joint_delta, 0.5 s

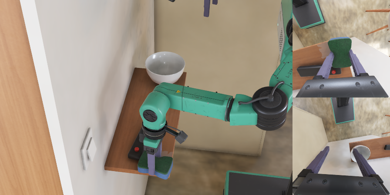R joints 116 47 -93 104 -69 101 -105, 361 -105 1204, 0 0 -100, 27 96 0, 80. L joints 52 66 -56 83 76 -87 3, 476 434 970, 0 0 -100, 18 98 0, 47. Torso joints 865. Camera 331 1321 2027, 14 -74 -66, -99 -17 -2

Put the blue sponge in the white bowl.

R501500501499501502499500 L498522468624501507610498 T499
